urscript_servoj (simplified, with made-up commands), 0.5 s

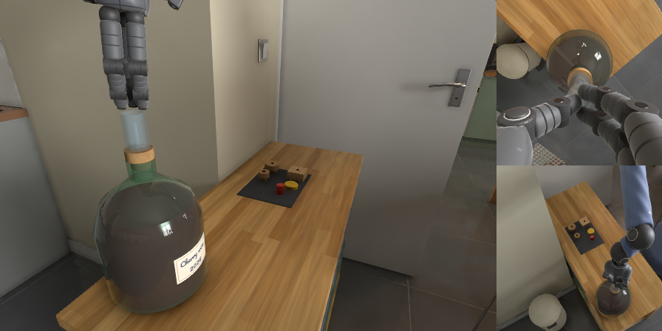R joints 125 3 -120 69 -72 40 34, 903 76 1097, 6 5 -100, -51 86 1, 0, tips 0 -9 176, 15 7 178, -15 7 178. Torso joints 560. Base. Camera 624 461 1171, 21 -89 -41, -97 -23 0
servoj([2.1836, 0.0566, -2.0973, 1.2049, -1.2645, 0.7002, 0.5949])
rq_move(255)
set_thumb([0.000, -0.009, 0.176])
set_index([0.015, 0.007, 0.178])
set_middle([-0.015, 0.007, 0.178])
set_torso([0.560])
set_base([0.000, 0.000, 0.0000])

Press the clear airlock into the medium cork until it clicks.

servoj([2.1944, -0.0201, -2.1946, 1.1221, -1.2862, 0.8194, 0.5337])
set_thumb([0.000, 0.007, 0.168])
set_index([0.015, -0.006, 0.172])
set_middle([-0.015, -0.006, 0.172])
set_torso([0.559])
set_base([0.000, 0.000, 0.0002])
